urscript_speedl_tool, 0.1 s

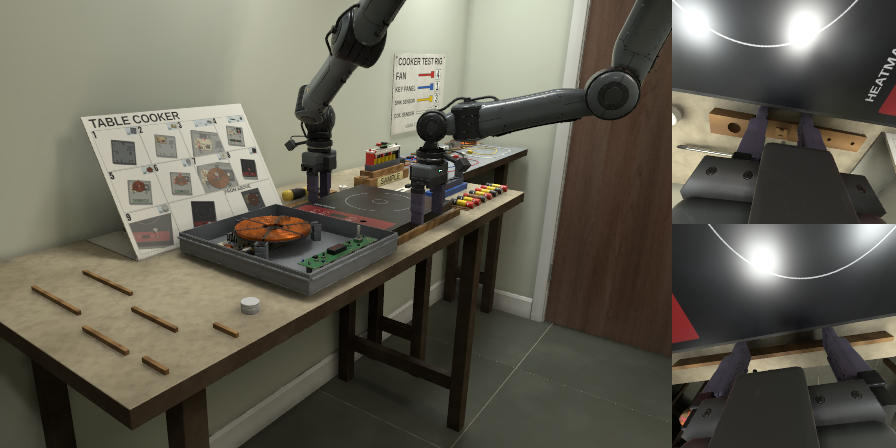R 223 364 1236, 1 100 0, 58 0 81, 94. L -40 375 1427, 0 100 0, -59 0 -81, 40. Base. Camera 1195, 0 30 95, 100 -2 0

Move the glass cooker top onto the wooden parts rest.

speedl(in_tool([0.006, -0.001, 0.000, 0.00, 0.00, 0.00]), a=5) # right
rq_move(0) # right
speedl(in_tool([0.000, 0.000, 0.000, 0.00, 0.00, 0.00]), a=5) # left
rq_move(146) # left
set_base([0.000, 0.000, 0.00])
